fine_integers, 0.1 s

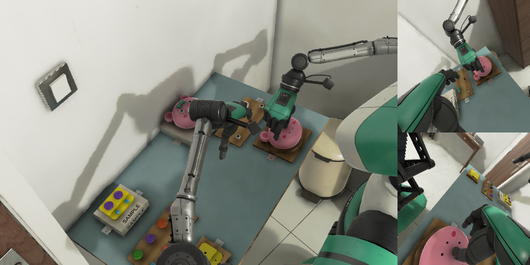R 408 -244 77, -1 4 -100, -1 100 4, 27, tips 15 18 125, 15 76 126, 6 43 74, -10 40 66, -21 39 59. L 454 -50 223, 0 0 -100, -11 99 0, 96, tips 15 28 114, 21 -121 114, 4 -123 115, -13 -122 111, -28 -117 92. Base. Camera 107 513 1044, 41 -49 -77, -82 -57 -7
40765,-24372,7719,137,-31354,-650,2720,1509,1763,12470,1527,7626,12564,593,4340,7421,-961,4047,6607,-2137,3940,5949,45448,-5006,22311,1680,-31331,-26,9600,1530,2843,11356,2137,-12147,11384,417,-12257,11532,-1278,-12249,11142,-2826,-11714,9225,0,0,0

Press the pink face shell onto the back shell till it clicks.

43644,-26879,9091,138,-31344,-1026,2216,1498,2215,12474,1526,7093,12557,592,4344,7370,-962,4049,6607,-2079,3940,5894,45489,-5057,22386,1677,-31331,-35,9579,1523,2858,11345,2132,-12151,11379,421,-12261,11526,-1273,-12230,11154,-2847,-11821,9136,15,-15,-2
